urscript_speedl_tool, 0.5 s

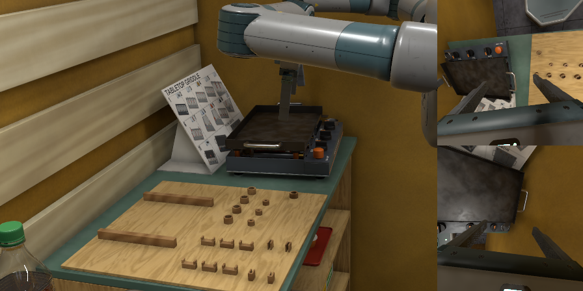R 258 403 1991, 13 92 36, 24 -38 89, 128. L 166 417 1624, -8 95 32, -26 29 -92, 128. Base. Camera 1528, -2 31 95, 100 6 0

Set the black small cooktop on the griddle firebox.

halt
